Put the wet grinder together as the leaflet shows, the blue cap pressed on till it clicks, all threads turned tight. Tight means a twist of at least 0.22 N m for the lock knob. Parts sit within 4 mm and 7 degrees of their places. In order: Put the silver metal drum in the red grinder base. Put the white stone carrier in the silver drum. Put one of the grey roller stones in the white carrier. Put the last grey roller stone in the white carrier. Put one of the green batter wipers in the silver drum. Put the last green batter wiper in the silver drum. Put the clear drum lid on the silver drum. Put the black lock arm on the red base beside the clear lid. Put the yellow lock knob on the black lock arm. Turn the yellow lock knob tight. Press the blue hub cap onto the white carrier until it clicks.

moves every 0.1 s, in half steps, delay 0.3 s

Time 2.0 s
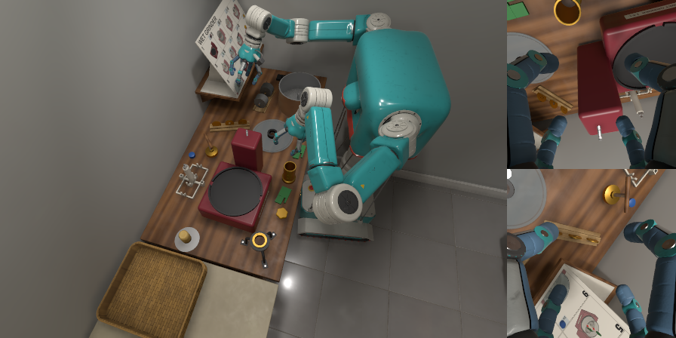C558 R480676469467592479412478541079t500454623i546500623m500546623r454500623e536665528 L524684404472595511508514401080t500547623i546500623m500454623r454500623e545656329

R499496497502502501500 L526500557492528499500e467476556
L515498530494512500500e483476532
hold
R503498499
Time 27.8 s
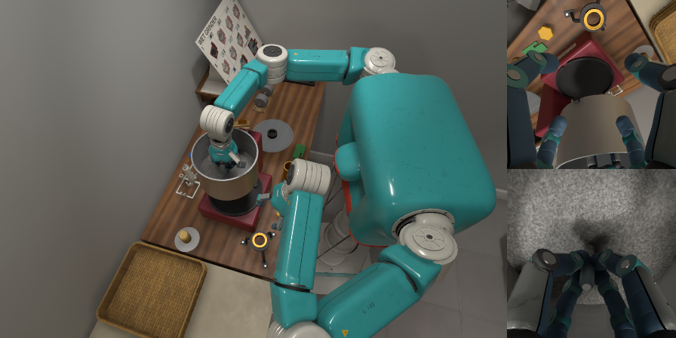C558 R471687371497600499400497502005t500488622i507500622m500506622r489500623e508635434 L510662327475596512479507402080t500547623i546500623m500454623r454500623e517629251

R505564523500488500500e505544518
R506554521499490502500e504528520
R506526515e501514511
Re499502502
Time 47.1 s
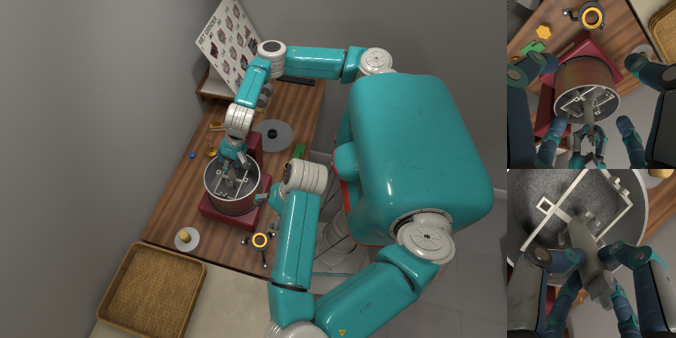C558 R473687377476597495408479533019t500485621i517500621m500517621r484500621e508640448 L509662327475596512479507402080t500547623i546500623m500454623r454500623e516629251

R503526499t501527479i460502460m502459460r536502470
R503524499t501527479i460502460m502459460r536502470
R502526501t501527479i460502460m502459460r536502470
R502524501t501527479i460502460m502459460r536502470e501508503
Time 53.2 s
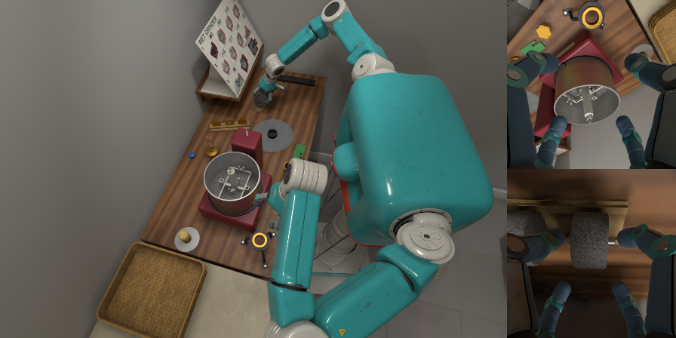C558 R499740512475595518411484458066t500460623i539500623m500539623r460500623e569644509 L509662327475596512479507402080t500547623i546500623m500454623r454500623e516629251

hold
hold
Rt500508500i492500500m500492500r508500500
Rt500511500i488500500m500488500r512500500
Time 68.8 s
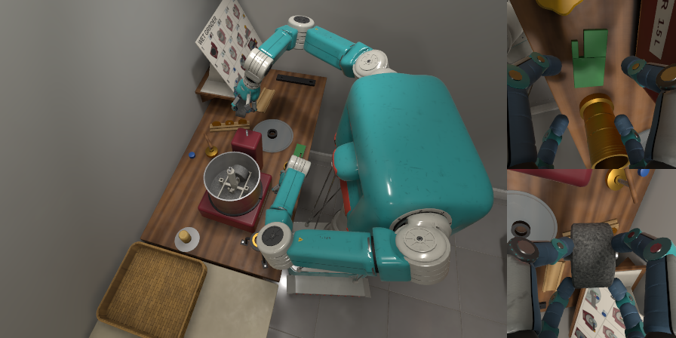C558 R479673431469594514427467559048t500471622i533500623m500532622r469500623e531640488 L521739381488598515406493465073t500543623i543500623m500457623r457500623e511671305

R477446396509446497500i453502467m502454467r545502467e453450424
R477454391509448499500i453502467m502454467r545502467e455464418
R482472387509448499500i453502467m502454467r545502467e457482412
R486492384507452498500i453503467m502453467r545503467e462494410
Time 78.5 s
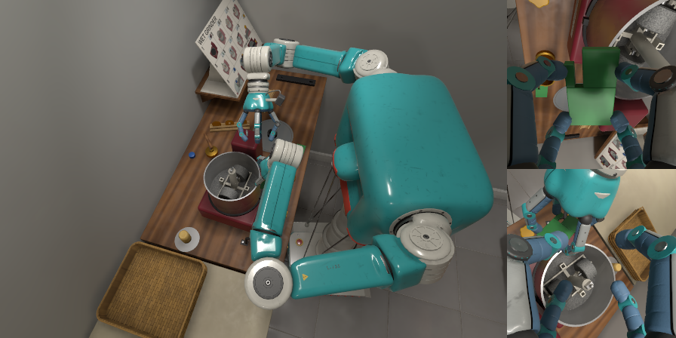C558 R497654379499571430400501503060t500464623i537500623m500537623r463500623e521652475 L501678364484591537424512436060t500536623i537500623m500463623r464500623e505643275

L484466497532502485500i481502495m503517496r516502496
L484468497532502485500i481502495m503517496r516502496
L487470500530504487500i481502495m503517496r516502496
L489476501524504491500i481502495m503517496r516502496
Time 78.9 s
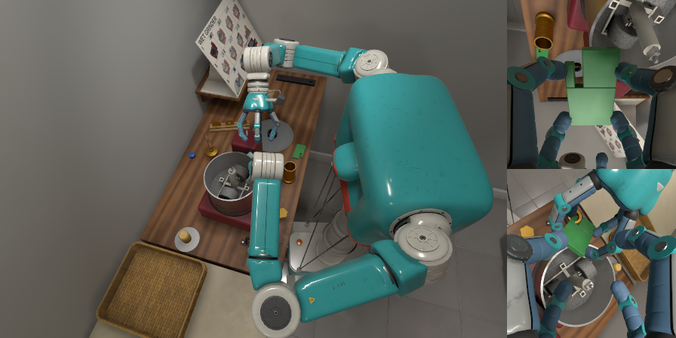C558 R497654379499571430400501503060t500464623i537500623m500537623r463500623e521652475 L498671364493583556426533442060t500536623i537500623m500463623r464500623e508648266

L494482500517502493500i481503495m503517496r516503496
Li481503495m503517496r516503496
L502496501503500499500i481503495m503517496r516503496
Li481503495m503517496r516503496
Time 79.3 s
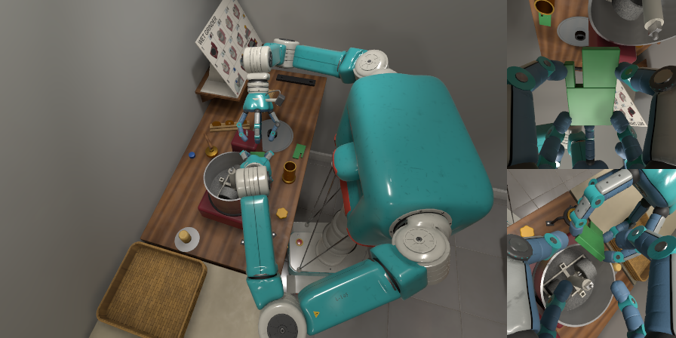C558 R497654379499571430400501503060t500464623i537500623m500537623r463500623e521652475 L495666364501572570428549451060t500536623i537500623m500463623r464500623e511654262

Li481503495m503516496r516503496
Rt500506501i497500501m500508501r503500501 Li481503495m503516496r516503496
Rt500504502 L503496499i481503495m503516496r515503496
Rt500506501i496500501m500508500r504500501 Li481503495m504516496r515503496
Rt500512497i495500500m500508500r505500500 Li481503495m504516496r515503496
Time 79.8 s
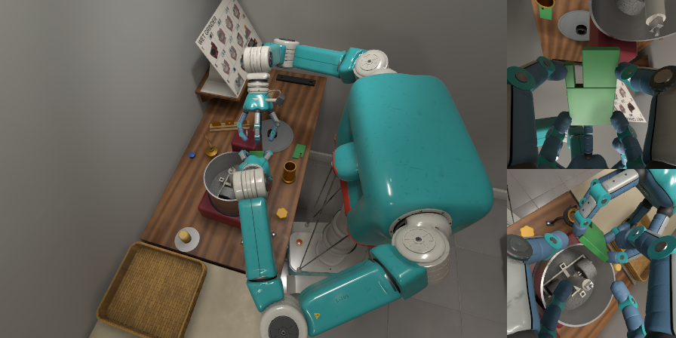C558 R497654379499571430400501503060t500464623i537500623m500538623r463500623e521652475 L495665364501571571428550452060t500536623i537500623m500463623r464500623e511654261

Rt500514495i495500500m500508500r505500500 Li481503495m504516496r515503496
Rt500514495i495500500m500508500r505500500 Li481503495m504516496r515503496
Rt500512495i495500500m500507500r505500500 Li481503495m504516496r515503496
Rt500510495i495500499r505500499 Li481503495m504516496r515503496
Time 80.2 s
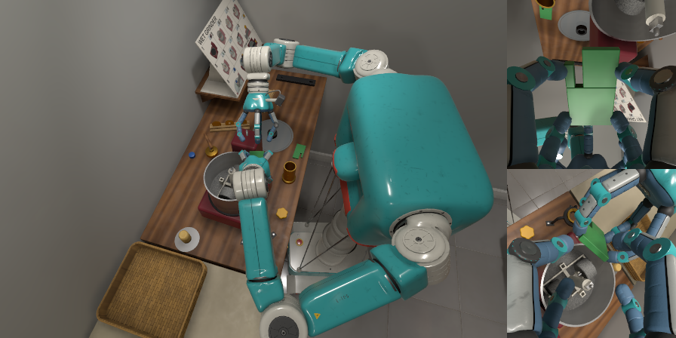C558 R497654379499571430400501503060t500475622i532500624m500547623r467500624e521652475 L495665364501571571428550452060t500536623i537500623m500463623r464500623e511654261

Rt500510495i494500499r506500499 Li481503495m504516496r515503496
Rt500509496 Li481503495m504516496r515503496
Rt500508497 Li481503495m504516496r515503496
Rt500508496 Li481503495m504516496r515503496
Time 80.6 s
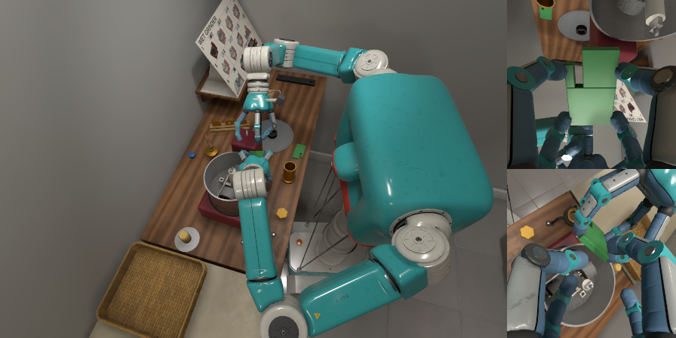C558 R497654379499571430400501503051t500491615i526500623m500555624r474500623e521652475 L495665364501571571428550452060t500536623i537500623m500463623r464500623e511654261

Rt500508496 Li481503495m504516496r515503496
R501500496t500520482 Li481503495m504516496r515503496
R501514484t500519481 Li481503495m504516497r515503497
R501524471t500517478 Li481503495m504515497r514504497
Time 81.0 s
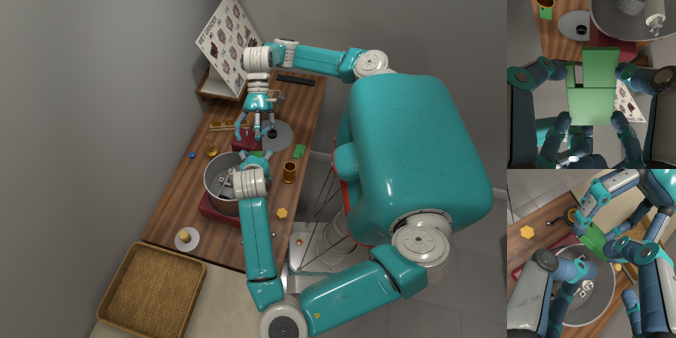C558 R497654379499571430400501503042t500500612i523500623m500555624r477500623e521652475 L495665364501571571428550452060t500536623i537500623m500463623r464500623e511654261

R501526471 Li481503495m504515497r514504497
R502522473 Li481503495m504516496r515504496
R503520478 Li481504495m504516496r515504496
R502516482 Li481504495m504515496r515504496
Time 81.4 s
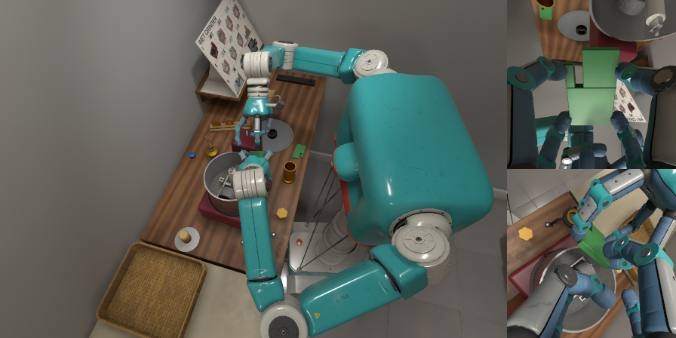C558 R497658375499571430400501503021t500521590i523500623m500555624r477500623e519655471 L495665364501571571428550452060t500536623i537500623m500462623r464500623e511654261

R501508490 Li481504495m504515496r514504496
Li481504495m504515497r514504497
Li481504495m504515497r514504497
Li481504495m505515497r514504497
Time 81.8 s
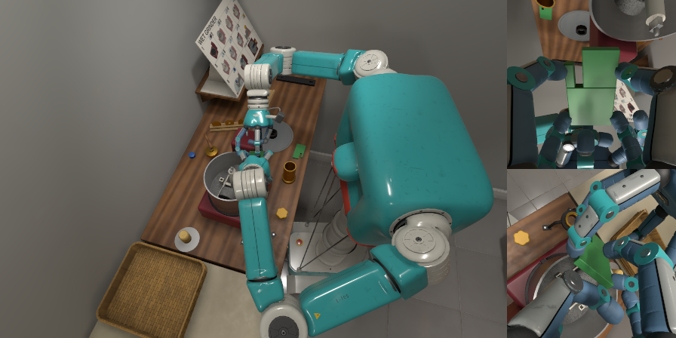C558 R497662370499571430400501503018t500524585i523500623m500555624r477500623e518657469 L495665364501571571428550452060t500536623i537500623m500462623r464500623e511654261

Li481504495m505515497r514504497
Ri497500500r503500500 Li481504495m505515497r514504497
Ri491500501r509500501 Li481504495m505515497r514504497
Ri491500501r509500501 Li481504495m505515497r514504497
Ri489500500r511500500 Li481504495m505515497r514504497
Ri487500497r513500497 Li481504495m505515497r514504497
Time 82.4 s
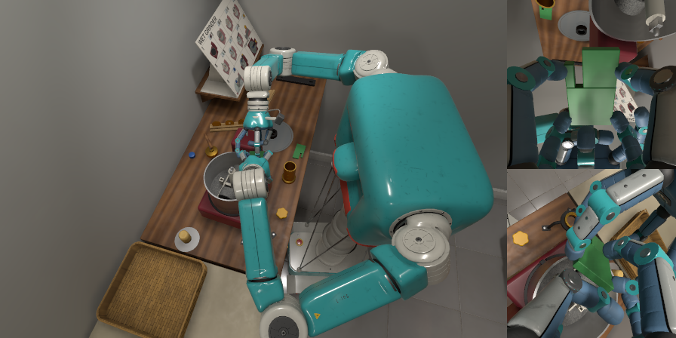C558 R497662371499571430400501503018t500524585i522500623m500555624r478500623e518657469 L495665364501571571428550452060t500536623i537500623m500462623r464500623e511654261

Ri487500496r513500496 Li481504495m505515497r514504497
Li481504495m505515497r514504497
Ri489500495r513500494 Li481504495m505515497r514504497
Ri487500493r515500492 Li481504495m505515497r514504497
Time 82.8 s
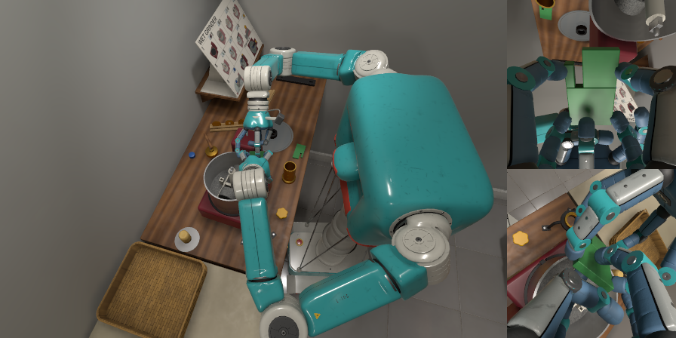C558 R497662371499571430400501503018t500524585i509500623m500555624r490500623e518657469 L495665364501571571428550452060t500536623i537500623m500462623r464500623e511654261

Li481504495m505515497r514504497
Rr514500492 Li481504495m505515497r514504497
Li481504495m505515497r514504497
Li481504495m505514497r514504497
Lt500488496i483503495m503513497r512503497
Lt500494499i492502499m502506499r506502499
Lt500501500i501500500m500499500r499500500
Lt500502500i502500500m500498500r498500500
Lt500503500i502500500m500497500r497500500
Lt500503500i503500500m500497500r496500500
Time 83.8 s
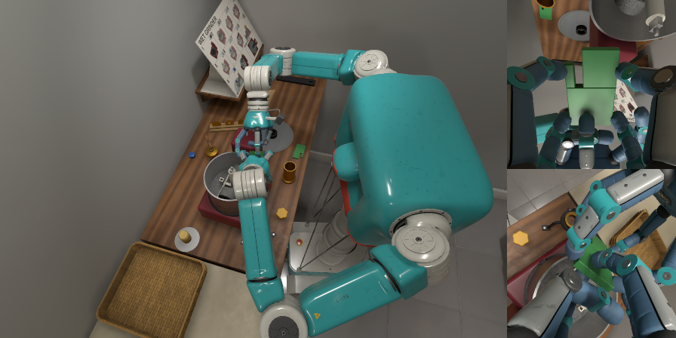C558 R497662371499571430400501503018t500524585i508500623m500555624r492500623e518657469 L495665364501571571428550452062t500537623i538500623m500462623r463500623e511654261

Lt500505500i504500500m500496500r495500500
Li504500500
Lt500502500i502500500m500499500r498500500
L502486488
L501468471
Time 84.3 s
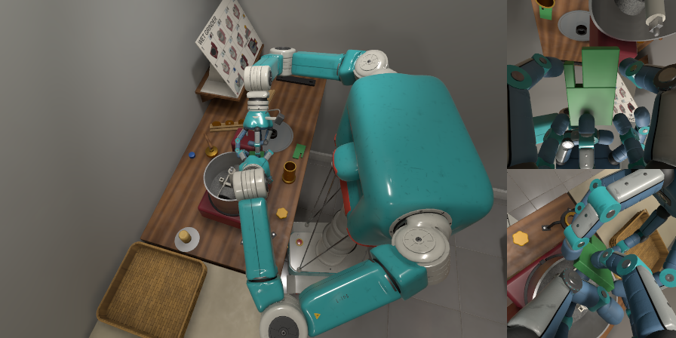C558 R497662371499571430400501503018t500524585i508500623m500555624r492500623e518657469 L495665364501571571428550452072t500543623i543500623m500457623r458500623e511654261

L502462461497500501500
L501470458495500503500
R493496502508502502500 L500486460487498508500
R482496505518504504500 L500506462475498513500
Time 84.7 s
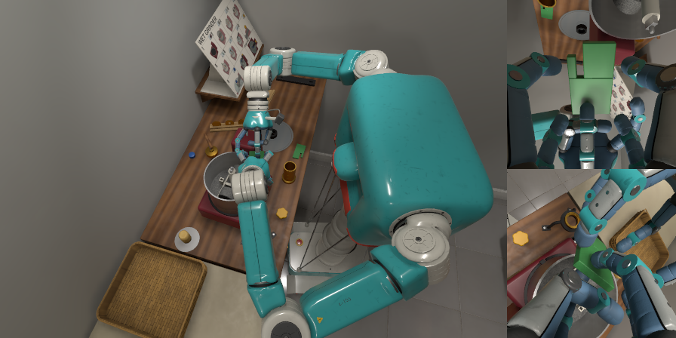C558 R497662370499571430400501503018t500524585i508500623m500555624r492500623e518657469 L495660359501571570428549451073t500543623i543500623m500457623r457500623e512652258

R473496504527506507500 L499516464470498515500
R467498506531508508500 L499516464470498515500
R460496506533508509500 L497512463470498515500
R458496507533510509500 L493508462470498515500e501458498
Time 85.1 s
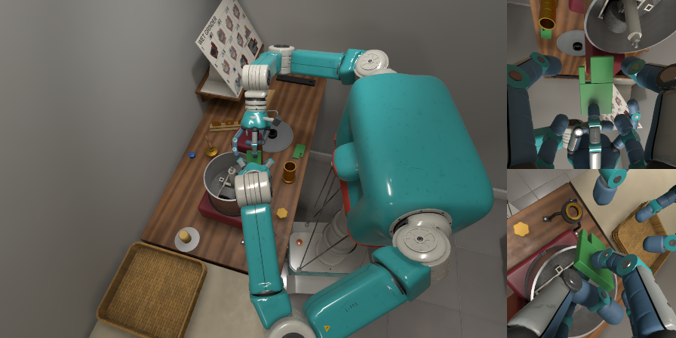C558 R493662372495579439400498505018t500524585i508500623m500555624r492500623e516651466 L494661350494581558425535443073t500543623i543500623m500457623r457500623e513645254

R451496507533514509500e489470482 L494506460468498515500e501460498
R442498509531516508500e483456461 L493504458467498517500
R429504512528520505500 L492504455468498515500
R413508514522522503500 L490502455470500515500
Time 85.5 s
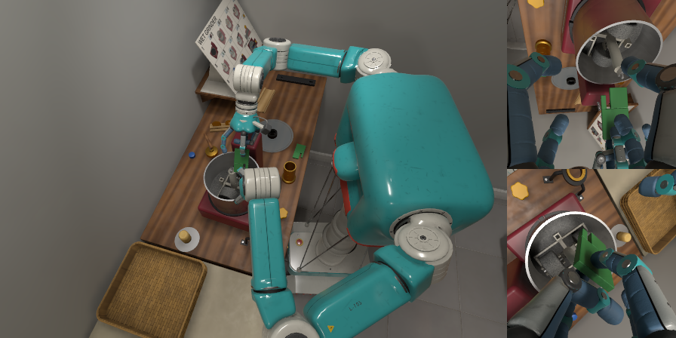C558 R483663374486591460401489512018t500524585i508500623m500555624r492500623e511641459 L493664341483591538423512437073t500543623i543500623m500457623r457500623e514637253

R413526520518522495500 L489504456475500513500
R425542524515520486500 L490506461480500510500
R444556524515518480500 L494504473485500506500
R468562519518514477500
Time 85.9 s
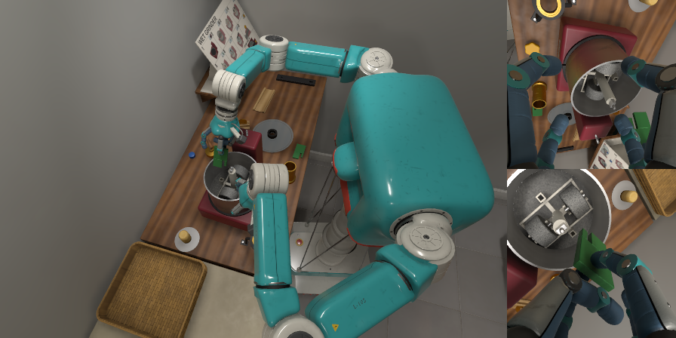C558 R465666378481596480404486524018t500524585i508500623m500555624r492500623e509635449 L490666331473595517424489436073t500543623i543500623m500457623r457500623e514632252

R487562513518510478500
R496560507514506483500
R499558502509502492500
R502560501
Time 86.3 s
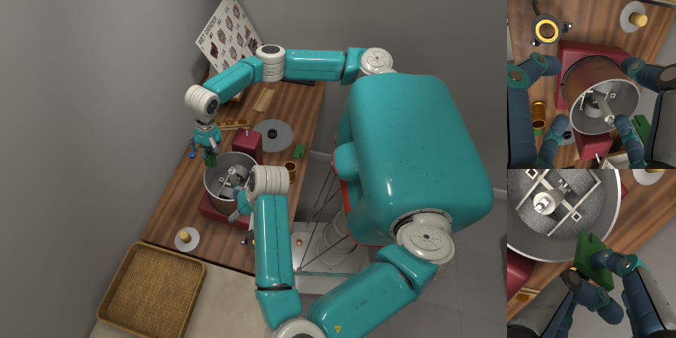C558 R457680382496600494406499534018t500524585i508500623m500555624r492500623e507638438 L489666327470595511424483437073t500543623i543500623m500457623r457500623e515631252

R504558501
R502554501
R503536499500500500500
R503512499
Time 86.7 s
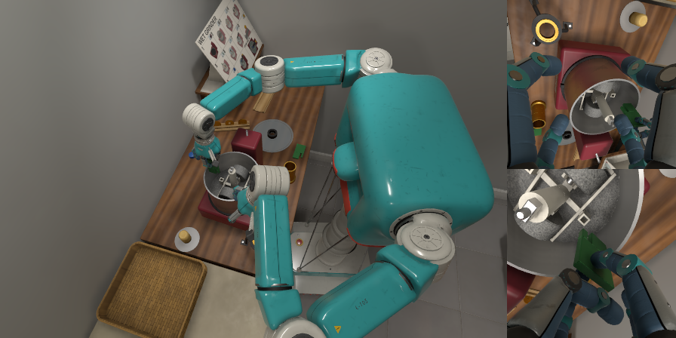C558 R457694383500600498406501535018t500524585i508500623m500555624r492500623e507644436 L489666327470595511424484437073t500543623i543500623m500457623r457500623e515631252

hold
hold
hold
R502508501
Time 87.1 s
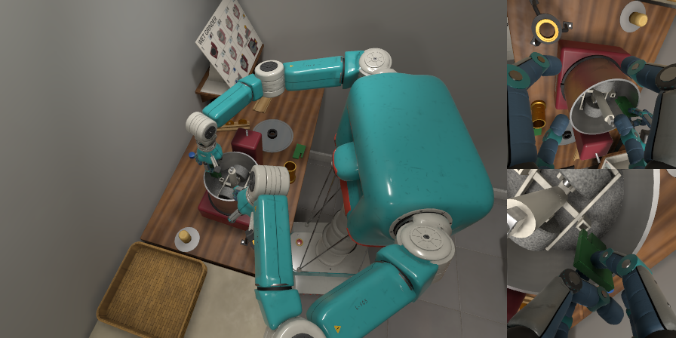C558 R457699382500600498406501535018t500524585i508500623m500555624r492500623e507647435 L489666327470595511424484437073t500543623i543500623m500457623r457500623e515631252

R502518501502502501500
R504522501
R503520499502500501500e503506499
R503520499e503506499
R502516501e501506498
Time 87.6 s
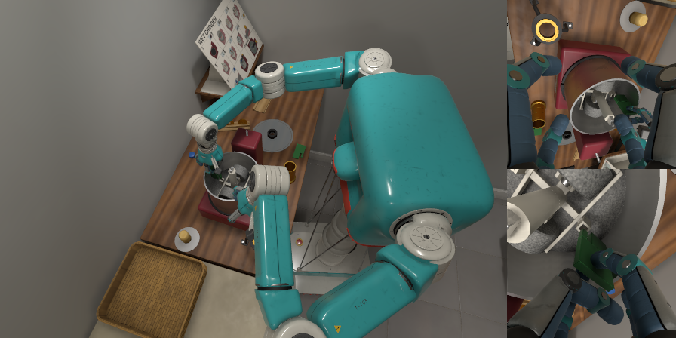C558 R457702383500600499406500535018t500524585i508500623m500555624r492500623e507649435 L489666327470595511424484437073t500543623i543500623m500457623r457500623e515631252

R502508501
hold
hold
hold
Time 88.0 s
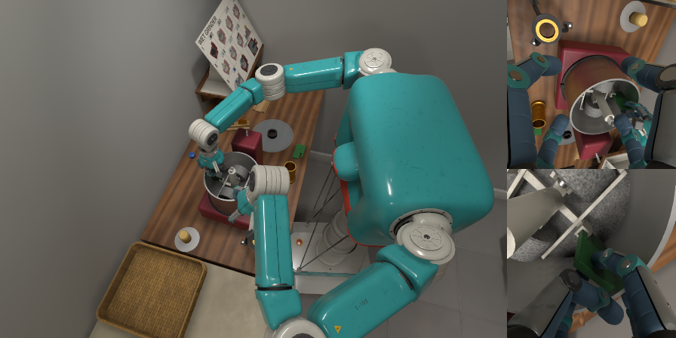C558 R457706383500600500406500535018t500524585i508500623m500555624r492500623e508650435 L489666327470595511424484437073t500543623i543500623m500457623r457500623e515631252

R503506499
R503514499
R502516501
R502514501
hold
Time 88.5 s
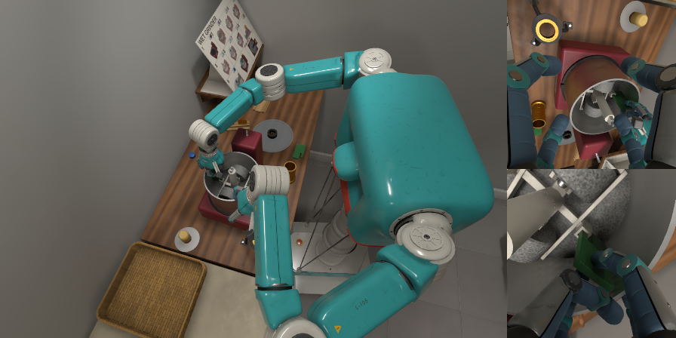C558 R457708382500600500406500535018t500524585i508500623m500555624r492500623e508651434 L489666327470595511424484437073t500543623i543500623m500457623r457500623e515631252

hold
hold
hold
hold
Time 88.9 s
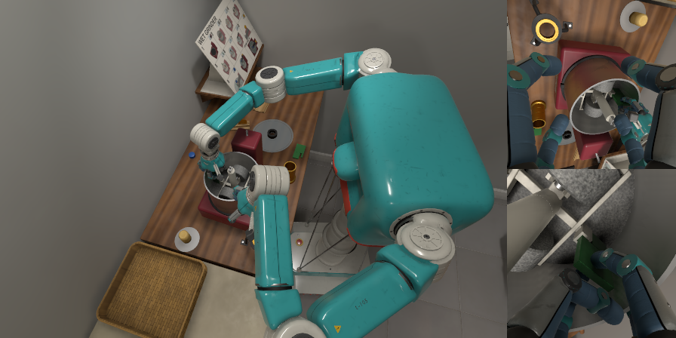C558 R457710383500600500406500535018t500524585i508500623m500555624r492500623e508652434 L489666327470595511424484437073t500543623i543500623m500457623r457500623e515631252

Ri508500500r493500500
Ri509500500r491500500
Ri509500500r491500500
Ri509500499r491500499
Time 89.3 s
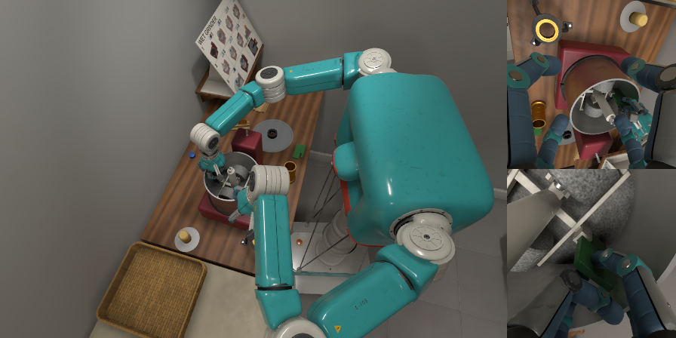C558 R457710383500600500406500535018t500524585i509500623m500555624r491500623e508652434 L489666327470595511424484437073t500543623i543500623m500457623r457500623e515631252

Ri510500500r491500500
Ri507500501
Ri504500501r496500501
hold
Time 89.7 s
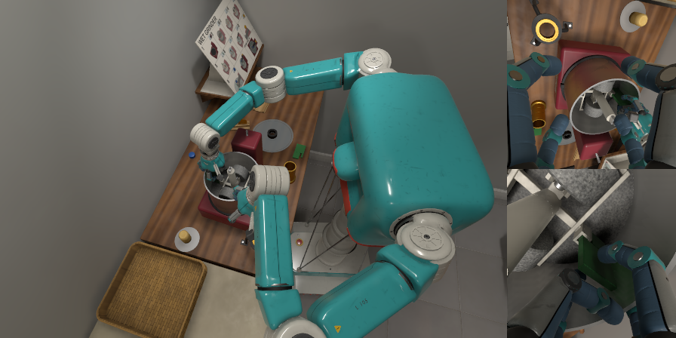C558 R457710383500600500406500535018t500524585i521500623m500555624r479500622e508652434 L489666327470595511424484437073t500543623i543500623m500457623r457500623e515631252

hold
R502472501
R502446501
R503432499
R504432499
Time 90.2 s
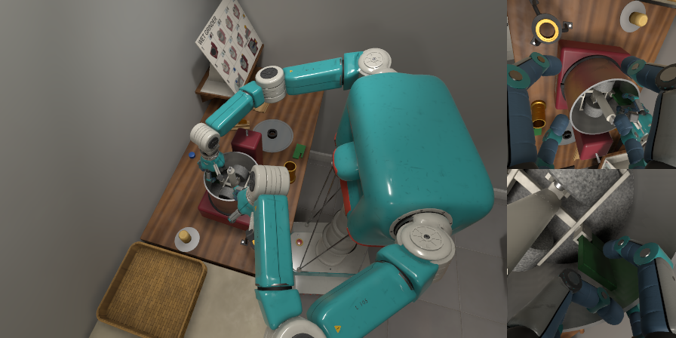C558 R457710383500600500406500535018t500524585i523500623m500555624r477500623e508651434 L489666327470595511424484437073t500543623i543500623m500457623r457500623e515631252

R506436508497502510500
R513442519493504521500
R522446535490506530500
R532450549488506532500e522484606 L502496501
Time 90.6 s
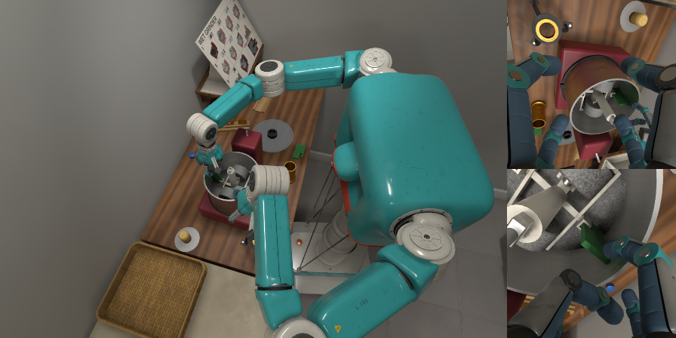C558 R457696383499600499406499535018t500524585i523500623m500555624r477500623e507645437 L489666327470595511424484437073t500543623i543500623m500457623r457500623e515631252

R542452564490508530500
R548454577494510525500
R552460584498512514500
R554468587501512504500
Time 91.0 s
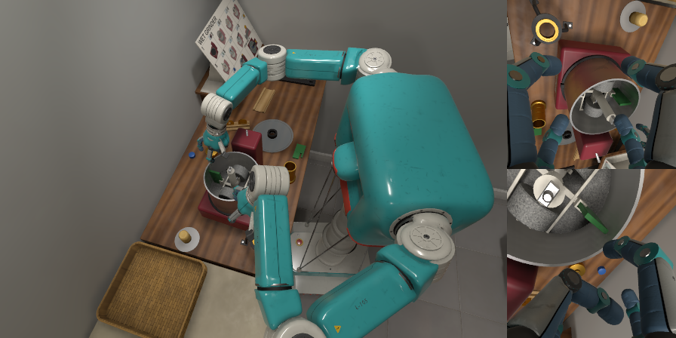C558 R461685391477597493410482540018t500524585i523500623m500555624r477500623e512642460 L489666327471595511424484437073t500543623i543500623m500457623r457500623e515631252

R554480587501514498500
R555488590501516496500
R557502590504516495500
R557514588504516495500
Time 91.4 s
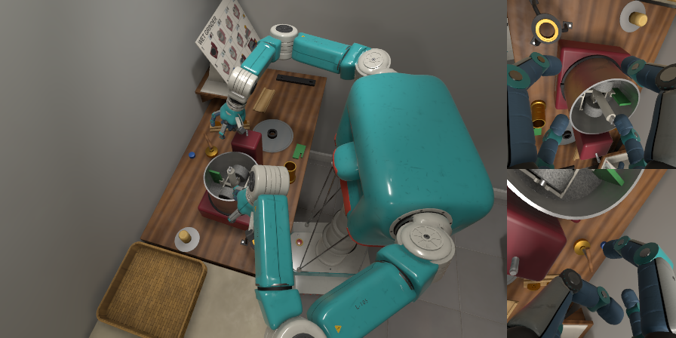C558 R473677412467594494417474550018t500524585i523500623m500555624r477500623e523639479 L488666327470595511424484437073t500543623i543500623m500457623r457500623e515631252

R556532579501516496500
R555546571501516496500
R555562562501516496500 L502498501
R555572550501516498500e559506538
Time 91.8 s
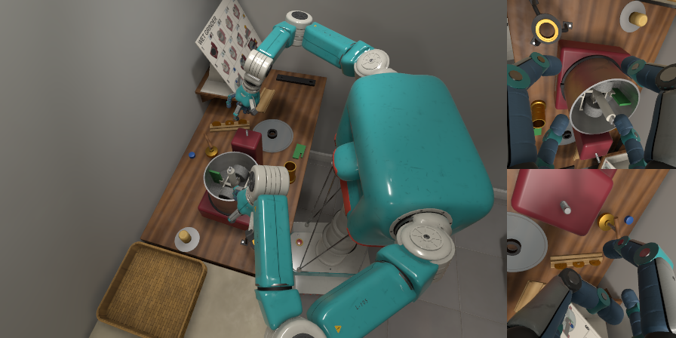C558 R486681431469595500423475559018t500524585i523500623m500555624r477500623e537638494 L489666327470595511424484437073t500543623i543500623m500457623r457500623e515631252

R552580534499516497500
R549586523497516497500
R551590512497516497500
R554590503496514499500
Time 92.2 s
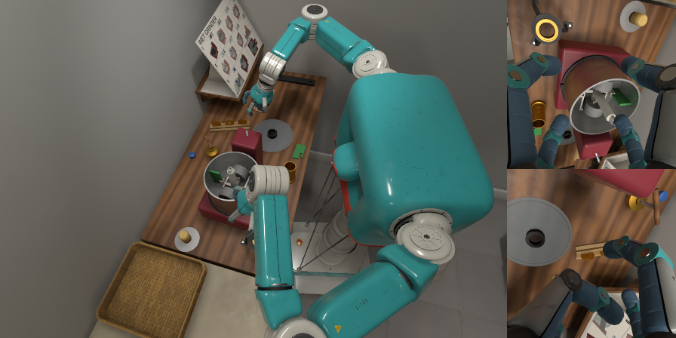C558 R496694442471596503430476567018t500524585i523500623m500555624r477500623e551640502 L489666327470595511424484437073t500543623i543500623m500457623r457500623e515631252

R556588495496514499500
R558586490495514496500
R564580485495512490500
R569574481495512484500
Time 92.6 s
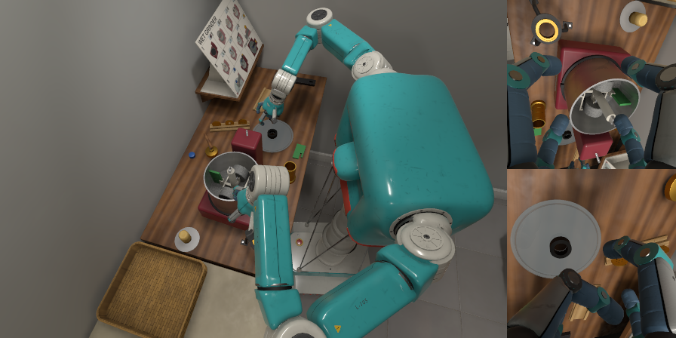C558 R507714444473596504438480576018t500524585i523500623m500555624r477500623e556650504 L489666327470595511424484437073t500543623i543500623m500457623r457500623e515631252

R574564480495510477500
R575552483496508473500e502530492
R567534488496506473500e502518494
R552516494497506478500
